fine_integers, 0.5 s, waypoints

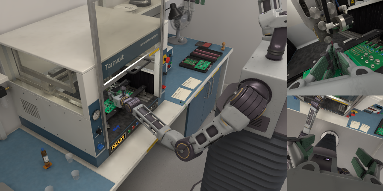R 428 -49 741, 0 0 -100, 0 -100 0, 112. L 831 148 185, 92 -30 -25, -31 -95 1, 2. Camera -57 1144 1117, 45 -68 -58, -84 -54 -1
42795,-4886,74082,31400,-6,-39,11191,83091,14791,18471,23125,-3535,17890,232

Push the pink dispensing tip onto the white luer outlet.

42779,-4885,74082,31391,1,-48,11194,83032,14753,18752,23126,-3534,17893,33
